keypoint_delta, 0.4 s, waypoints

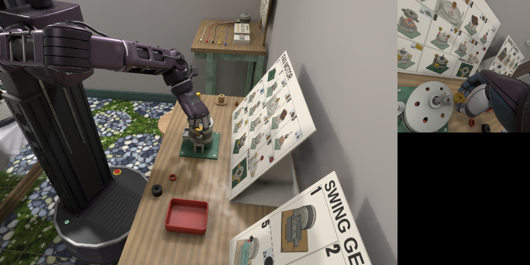R 2 468 597, 1 100 0, 68 0 -73, 17, tips 9 24 104, 20 54 105, 5 53 105, -8 34 48, -18 34 43. Base. Camera 578, 0 63 78, 100 0 0

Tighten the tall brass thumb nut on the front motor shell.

R502499501508501490488501507t506502500i500499500m500501500r500501501l500500502 B500500500
